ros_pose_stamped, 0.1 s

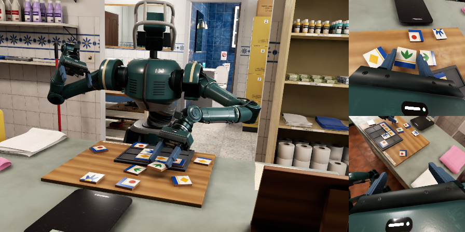R 302 -255 251, 57 54 -62, 80 -52 29, 110. L 596 213 61, 75 -30 -59, -37 -93 0, 54. Base. Camera 1425 441 413, -95 -22 -23, -23 97 5
right_pose: {position: {x: 0.3022, y: -0.2545, z: 0.2508}, orientation: {x: -0.759, y: -0.485, z: -0.428, w: 0.080}}
right_gripper: {position: 0.1100}
left_pose: {position: {x: 0.5956, y: 0.2132, z: 0.0613}, orientation: {x: 0.875, y: -0.168, z: 0.446, w: 0.085}}
left_gripper: {position: 0.0539}
base: {forward: 0.0000, left: 0.0000, turn_left: 0.000}

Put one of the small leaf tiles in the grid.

right_pose: {position: {x: 0.3019, y: -0.2546, z: 0.2509}, orientation: {x: -0.759, y: -0.485, z: -0.428, w: 0.080}}
left_pose: {position: {x: 0.5749, y: 0.2188, z: 0.0664}, orientation: {x: 0.859, y: -0.247, z: 0.433, w: 0.117}}
left_gripper: {position: 0.0478}
